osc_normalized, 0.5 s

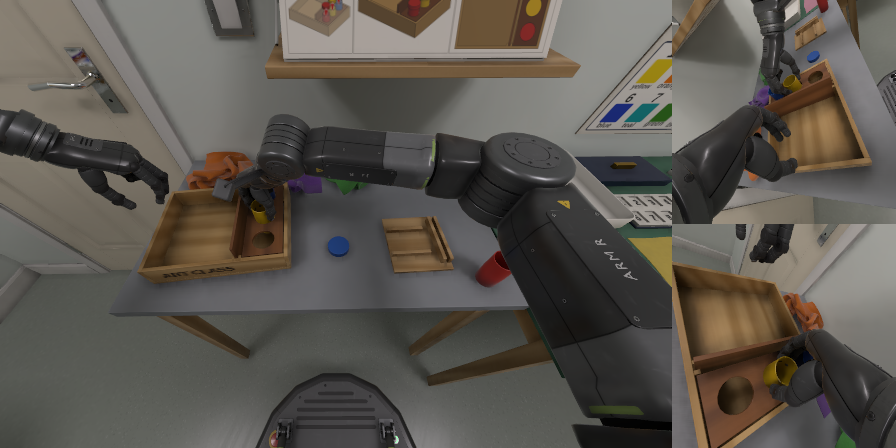R 512 169 75, -2 2 -100, 65 76 1, 36, tips 15 19 124, 24 70 125, 6 71 125, -10 42 56, -22 42 51. L 478 374 142, 0 0 -100, -42 91 0, 35, tips 15 -22 124, 24 -71 125, 6 -72 125, -10 -40 66, -22 -39 59. Base. Head 0 42. Camera 162 3 470, 62 0 -79, 0 -100 0

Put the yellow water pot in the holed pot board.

[0.000, 0.000, 0.000, 0.000, 0.000, 0.000, 0.09, -0.008, -0.120, 0.016, 0.008, 0.071, 0.006, 0.002, 0.067, 0.012, 0.000, 0.000, 0.000, 0.000, 0.000, 0.000, 0.000, 0.000, 0.000, 0.000, 0.000, 0.000, 0.27, 0.000, 0.000, 0.000, 0.000, 0.000, 0.000, 0.000, 0.000, 0.000, 0.000, 0.000, 0.000, 0.000, 0.000, 0.000, 0.000, 0.000, 0.000, 0.000, 0.000]
